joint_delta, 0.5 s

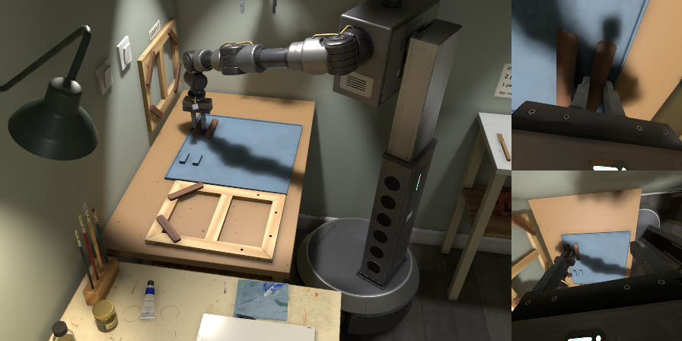R joints 132 -17 -133 59 -60 62 -140, 570 31 452, 0 0 -100, -79 -61 0, 110. L joints 75 15 -104 31 -68 8 46, 651 310 33, 0 0 -100, 89 46 0, 25. Torso joints 814. Base. Camera -615 1512 1163, 49 -61 -62, -78 -63 1

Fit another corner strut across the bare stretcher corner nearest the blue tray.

R501501501502500499501500 L511517515538487482513475 B500500500
